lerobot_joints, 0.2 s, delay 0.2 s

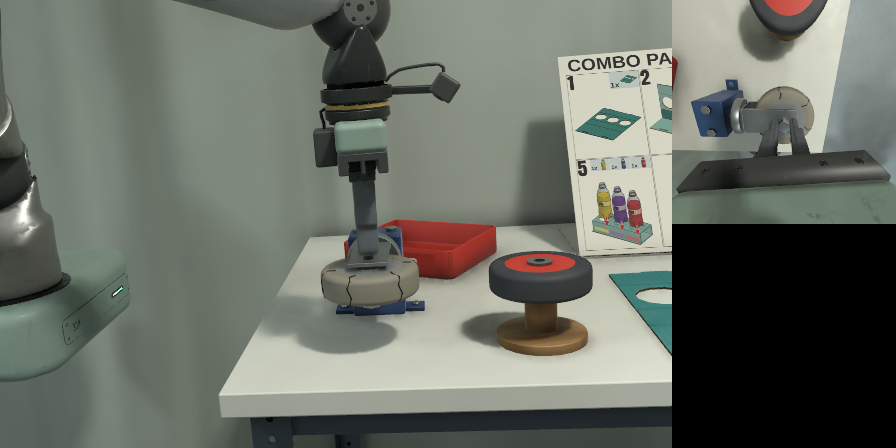R joints 66 49 73 99 -50 71 -166, 532 -161 115, 0 0 -100, 11 -99 0, 16. Torso joints 483. Camera 599 -936 304, -12 97 -22, 99 11 -8
{"j1.pos": 65.6, "j2.pos": 49.5, "j3.pos": 73.0, "j4.pos": 99.2, "j5.pos": -50.3, "j6.pos": 71.1, "j7.pos": -165.9, "grip.pos": 14, "t1.pos": 483.3}

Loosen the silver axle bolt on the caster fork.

{"j1.pos": 65.6, "j2.pos": 49.4, "j3.pos": 73.0, "j4.pos": 99.4, "j5.pos": -50.3, "j6.pos": 71.0, "j7.pos": -165.8, "grip.pos": 25, "t1.pos": 483.3}
